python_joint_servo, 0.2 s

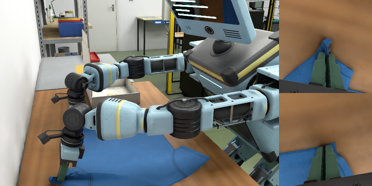R joints 118 12 -85 46 -99 86 -147, 701 -151 15, 9 -1 -100, 0 -100 1, 3. L joints 119 7 -88 35 -102 71 -151, 764 150 17, 32 0 -95, 0 -100 0, 4. Torso joints 315. Base. Camera 721 897 561, -26 -90 -35, -96 27 0
right.servo_j([2.068, 0.213, -1.475, 0.797, -1.733, 1.504, -2.559])
right.gripper.move(0.003)
left.servo_j([2.082, 0.131, -1.540, 0.613, -1.789, 1.244, -2.629])
left.gripper.move(0.004)
torso.move(0.315)
base.move(0.000, 0.000, 0.000)

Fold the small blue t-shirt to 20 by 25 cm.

right.servo_j([2.065, 0.211, -1.476, 0.792, -1.733, 1.502, -2.561])
right.gripper.move(0.002)
left.servo_j([2.079, 0.126, -1.540, 0.603, -1.788, 1.242, -2.635])
left.gripper.move(0.000)
